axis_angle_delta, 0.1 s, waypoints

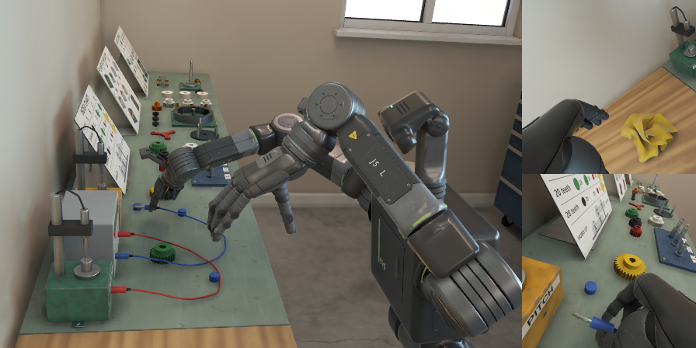R 610 -506 903, 40 -4 -92, -10 -99 0, 3, tips 15 33 124, 16 57 126, 6 44 66, -10 40 58, -21 40 53. L 450 244 1230, 0 0 -100, -100 0 0, 96, tips 15 12 123, 21 -106 124, 4 -106 125, -13 -107 122, -28 -104 102. Base. Camera 596 1061 1663, -17 -91 -38, -99 15 8

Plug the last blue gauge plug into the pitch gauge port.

right position: 0.9 0.6 -0.2; rotation: -0.01 -0.10 1.00 4.5; gripper: 0.0; thumb: 0.1 0.9 -0.2; index: 0.1 -0.9 -0.3; middle: 0.0 0.1 -0.3; ring: 0.0 0.0 -0.1; little: 0.0 0.2 -0.2
left position: 0.0 0.0 0.0
base: 0.0 0.0 0.0
